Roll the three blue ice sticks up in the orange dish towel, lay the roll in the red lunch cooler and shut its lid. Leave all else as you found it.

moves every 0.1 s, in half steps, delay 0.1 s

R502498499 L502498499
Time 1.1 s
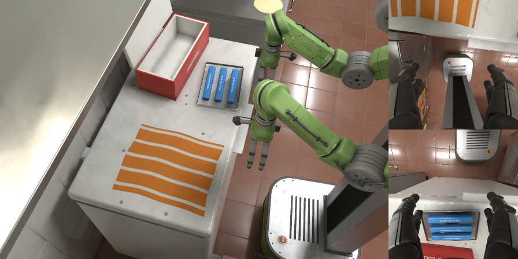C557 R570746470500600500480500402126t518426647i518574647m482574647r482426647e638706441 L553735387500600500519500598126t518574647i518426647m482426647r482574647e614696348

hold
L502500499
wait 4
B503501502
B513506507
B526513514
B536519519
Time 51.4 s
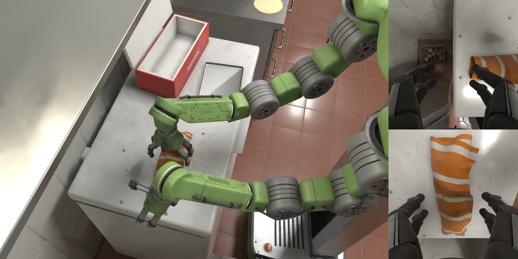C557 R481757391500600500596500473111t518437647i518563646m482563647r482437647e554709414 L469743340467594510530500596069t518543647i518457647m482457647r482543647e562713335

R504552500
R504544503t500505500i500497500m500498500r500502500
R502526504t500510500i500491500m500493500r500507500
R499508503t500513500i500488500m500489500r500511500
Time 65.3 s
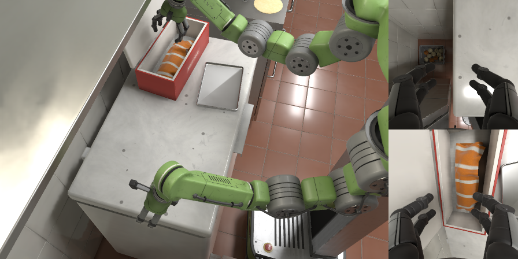C557 R478722510472595513587531462076t519454646i518546647m482546647r482454647e555696468 L470743340467594510530500596069t518543647i518457647m482457647r482543647e563712335

R499490498
R500500500500500500500
hold
hold
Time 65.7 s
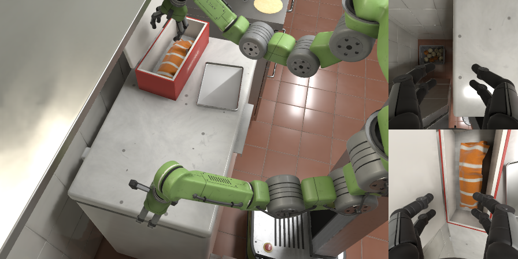C557 R477720509469594514586534463076t519454646i518546647m482546647r482454647e556697467 L470743340467594510530500596069t518543647i518457647m482457647r482543647e563712335

hold
R490478485503500510500
R472458472507498519500
R456442460511498526500
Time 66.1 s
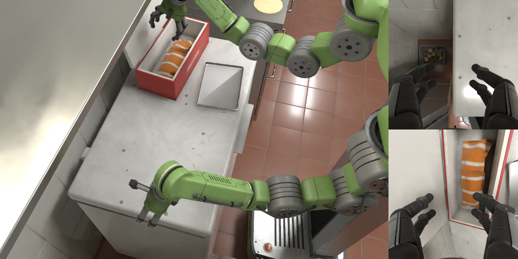C557 R475717508464592515585539463076t519454646i518546647m482546647r482454647e556698466 L470743340467594510530500596069t518543647i518457647m482457647r482543647e563712335

R445436454514498531500
R438440463513498529500
R433454479508500525500
R431474502506500515500
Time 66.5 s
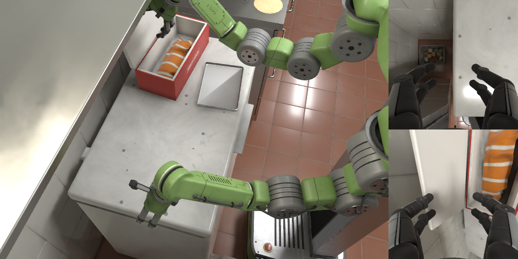C557 R462704500446581523575558469076t519454646i518546647m482546647r482454647e554699461 L470743340467594510530500596069t518543647i518457647m482457647r482543647e563712335

R432496517
R449518520
R472536515
R490544507
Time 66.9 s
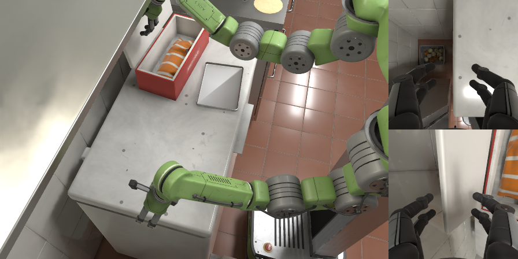C557 R448705503443579524573561470076t519454646i518546647m482546647r482454647e547692462 L469743340467594510530500596069t518543647i518457647m482457647r482543647e563712335

R503542501
R523528492
R541510483
R552498479
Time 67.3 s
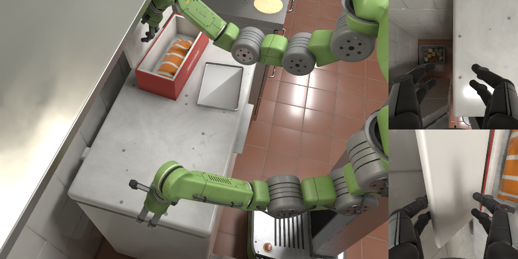C557 R450712502443578524572562470078t519453646i518546647m482546647r482454647e549697461 L470743340467594510530500596069t518543647i518457647m482457647r482543647e563712335

R558498477
R560502476t500504501
R561504475
R560510477t500504501
